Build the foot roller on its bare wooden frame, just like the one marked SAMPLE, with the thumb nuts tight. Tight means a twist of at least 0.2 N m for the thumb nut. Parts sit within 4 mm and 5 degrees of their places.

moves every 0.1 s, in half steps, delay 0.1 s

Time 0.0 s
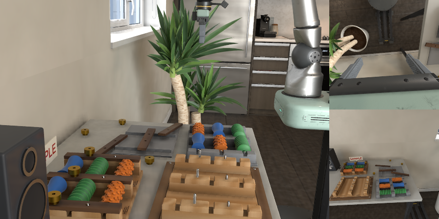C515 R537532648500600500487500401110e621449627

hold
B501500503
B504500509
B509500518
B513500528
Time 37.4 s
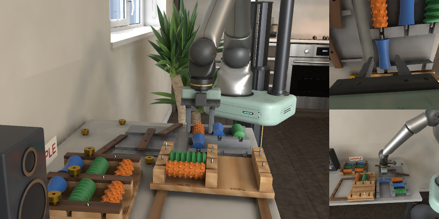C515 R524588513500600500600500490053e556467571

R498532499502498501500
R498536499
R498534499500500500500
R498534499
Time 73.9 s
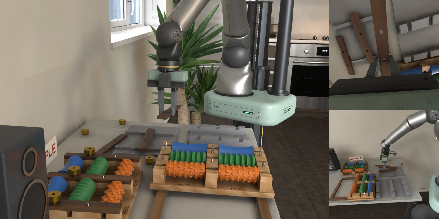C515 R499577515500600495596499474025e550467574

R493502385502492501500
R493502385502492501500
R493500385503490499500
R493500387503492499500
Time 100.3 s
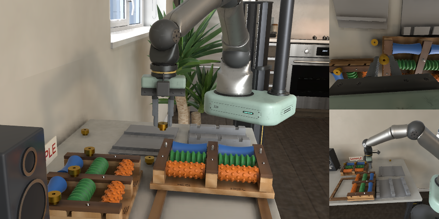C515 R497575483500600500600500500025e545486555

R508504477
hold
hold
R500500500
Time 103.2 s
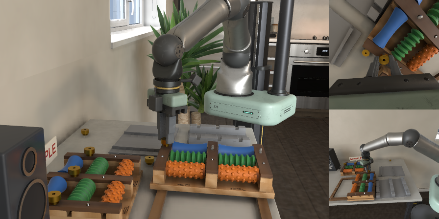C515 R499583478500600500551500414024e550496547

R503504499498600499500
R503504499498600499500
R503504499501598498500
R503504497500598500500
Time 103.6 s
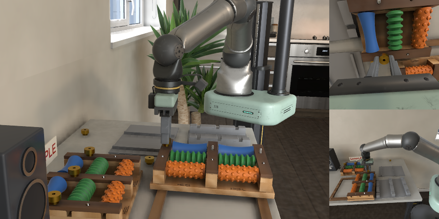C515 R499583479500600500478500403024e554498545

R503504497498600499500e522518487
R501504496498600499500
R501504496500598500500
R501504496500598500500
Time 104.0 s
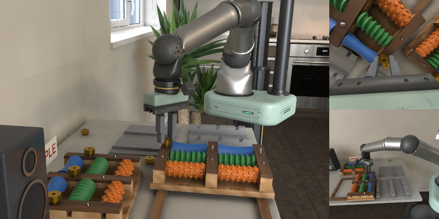C515 R499583479500600500417500444024e558501543

R501504496498598499500
R501504496498592499500
R501504496500558500500
hold
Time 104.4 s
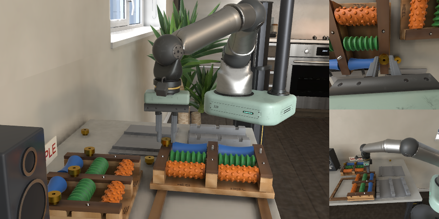C515 R499583479500600500401500514024e561504541

R500504496498504499500
hold
R500500500500500500500
hold
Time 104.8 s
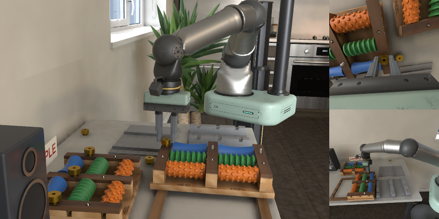C515 R499583479500600500403500523024e561504541

hold
hold
R500500500500500500511
hold
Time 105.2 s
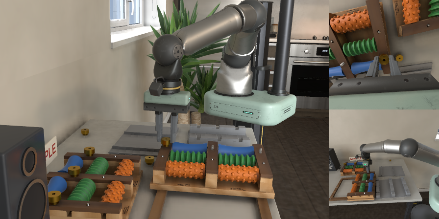C515 R499583479500600500403500523029e561504541

hold
hold
R500500500500496500500
R499502497500462500500
R499504497500420500500
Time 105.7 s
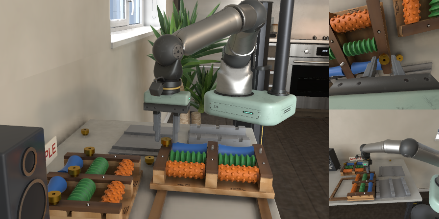C515 R499583479500600500402500522035e561504541

R501502498498400499500
R503500499500396500500
R500500500500394500500
R500502500500394500500e486490508
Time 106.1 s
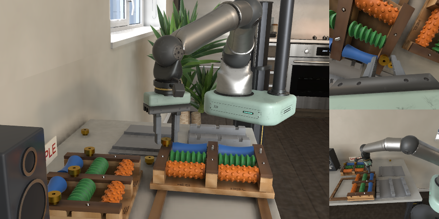C515 R499584478500600500412500453035e557501543

R500500500500394500500
R503500499500392500500
R500498500500394500500
R500500500500394500500
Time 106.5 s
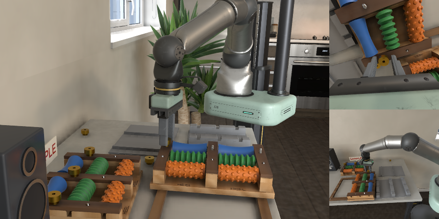C515 R499584478500600500485500401035e553497546

R498500499500394500500
R499500502500394500500
R500500500500394500500e485492507
R500500500500394500500
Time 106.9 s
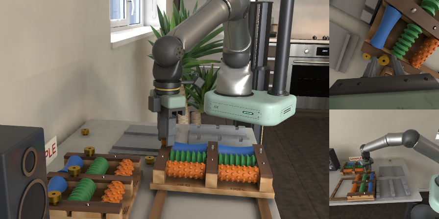C515 R499584478500600500554500416035e549495548

R500502500500394500500
R499500502500394500500
R500500500500394500500
R501498498499394502500
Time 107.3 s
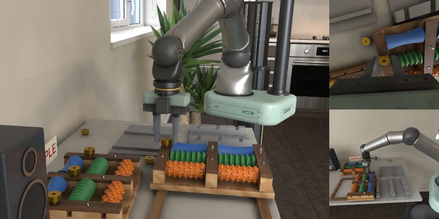C515 R499584479500600500598500483035e544494550

R500498500499394502500
R500500500500394500500
R500502500500394500500e482500508
R500500500500394500500
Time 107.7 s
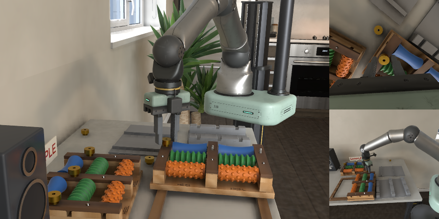C515 R499584478500600500579500561035e539492553

R502500501500394500500
R497500501500394500500
R500500500499394502500
R500500500499394502500
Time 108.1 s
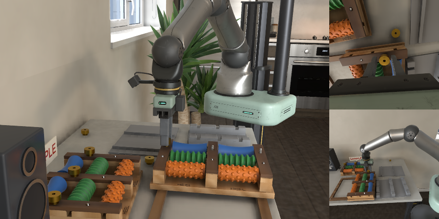C515 R499584478500600500509500600035e534493555

R500500500500394500500
R500500500500396500500
R500500500500432500500
R500500500500476500500
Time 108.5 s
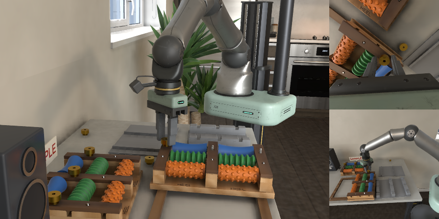C515 R499584478500600500433500574035e528493558

hold
R500500500500500500465
hold
hold
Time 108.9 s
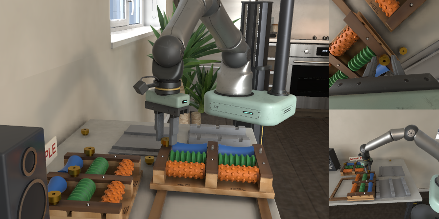C515 R499584478500600500425500566027e528493558

hold
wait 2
R501500498500546500500
R501500498500592500500e526496486
R501500498500606500500
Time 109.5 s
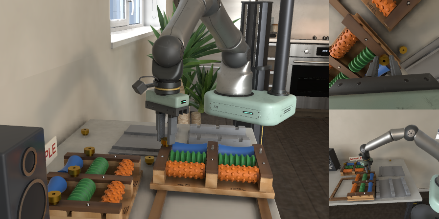C515 R499584478500600500436500577026e529493558

R501500498500606500500
R501500498498606499500
R501500498498606499500
R501500498498608499500
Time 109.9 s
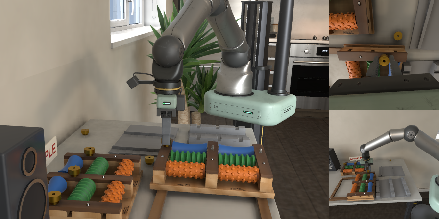C515 R499584479500600500512500599026e534492555

R501500498498608499500
R501500498498606499500
R501500496500606500500e529506485
R501500496500606500500
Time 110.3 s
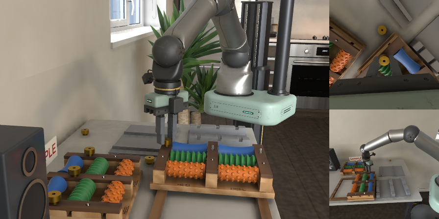C515 R499584479500600500581500558026e539492553

R501500496500606500500
R501502498498608499500
R501502498498606499500
R501502498500606500500
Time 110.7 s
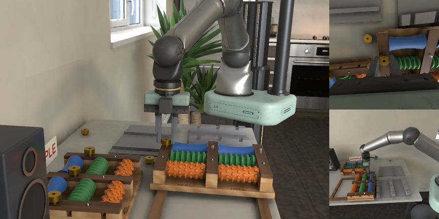C515 R499584479500600500598500479026e545494550

R501500498500606500500
R501502498498606499500e524512487
R501502498498608499500
R500502500498608499500
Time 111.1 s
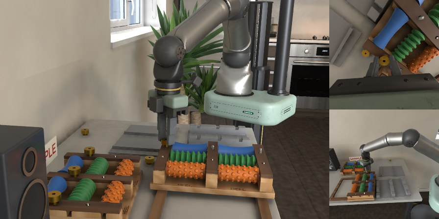C515 R499584478499600500542500409026e551496547

R500502500498606499500
R500502500498606499500
R500502500498606499500
R500502500498606499500e522516487
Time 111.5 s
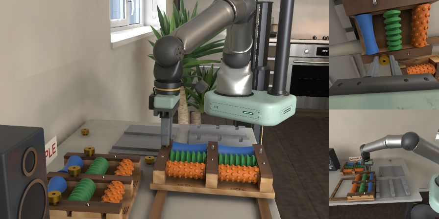C515 R499584478500600500471500404026e554498545

R500502500498606499500
R500502500500606500500
R500502500500606500500
R500502500500606500500
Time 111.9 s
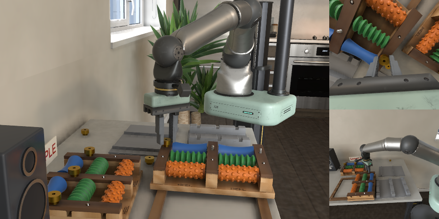C515 R499584478500600500410500456026e558502543

R500502500500600500500
R500500500500560500500
R500500500500520500500
hold
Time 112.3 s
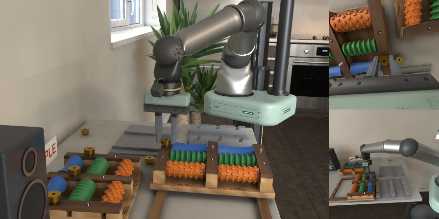C515 R499584478499600500402499522026e561504541

hold
R500500500501500498510
hold
hold
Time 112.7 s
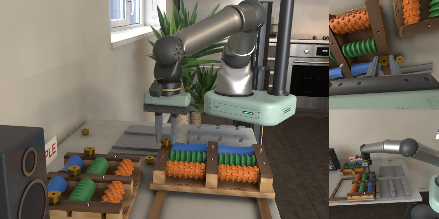C515 R499584478500600500403500524030e560504541

hold
R500500500500492500500
R500500500500454500500e501496503
R500500500500412500500
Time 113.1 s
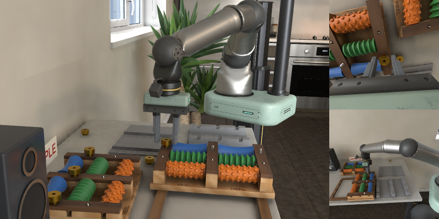C515 R499584478500600500401500516036e560504541

R500500500500396500500
R500500500500394500500
R500500500500394500500
R500500500500394500500
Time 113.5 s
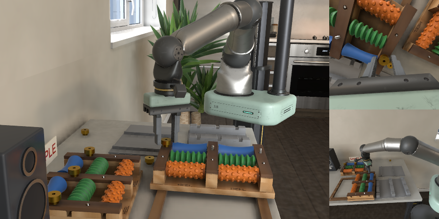C515 R499584478500600500414500449036e557501543

R499500502500394500500e486488508
R500500500500394500500
R500500500500394500500
R500500500500394500500
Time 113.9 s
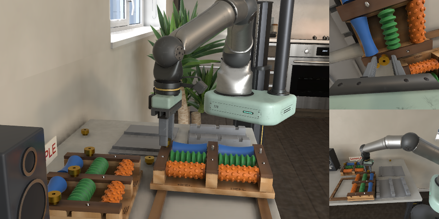C515 R499584478500600500479500402036e554498545

R500500500500394500500
R500500500500394500500
R500500500500394500500
R500498500500394500500e484494509
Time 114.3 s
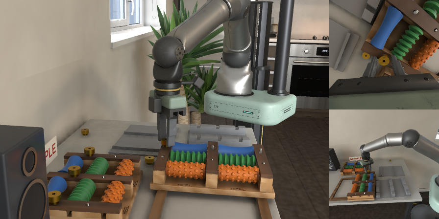C515 R499584478500600500557500418036e549495548

R500500500500394500500
R500500500500394500500
R500500500500394500500
R500500500499394502500
